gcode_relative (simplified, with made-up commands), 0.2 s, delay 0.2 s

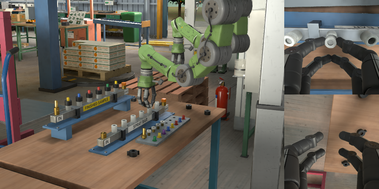R 433 -496 204, 0 0 -100, 0 100 0, 28, tips 18 -22 147, 18 21 147, -18 21 147, -18 -21 147. L 471 -60 99, 0 0 -100, 17 99 0, 15, tips 19 14 146, 18 -18 146, -18 -6 143, -18 6 143. Base. Camera -148 1669 633, 34 -91 -26, -94 -35 0

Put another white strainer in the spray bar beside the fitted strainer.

T1 G91 G1 X0.0 Y0.0 Z0.0 A0.0 B0.0 C0.0 S27.9
T2 G91 G1 X0.0 Y0.0 Z0.0 A0.0 B0.0 C0.0 S0.5
T2 M100 (index) 0.0 -1.4 1.0
